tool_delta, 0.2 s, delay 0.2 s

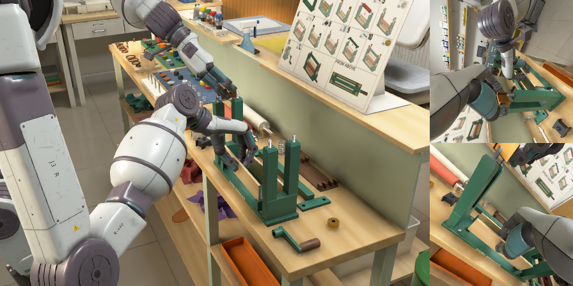R 39 595 1003, 23 97 -7, 89 -18 43, 1, tips 23 47 153, 32 68 154, 6 68 154. L 7 433 1139, 62 76 19, -34 4 94, 27, tips 22 -35 153, 29 -83 154, 6 -83 155. Base. Camera 672, -2 47 88, 100 4 0

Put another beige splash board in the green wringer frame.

R499497501500499498499t503530487i498482492m500490494 L500500500500500500485t502469489i500521493m501512496 B500500500
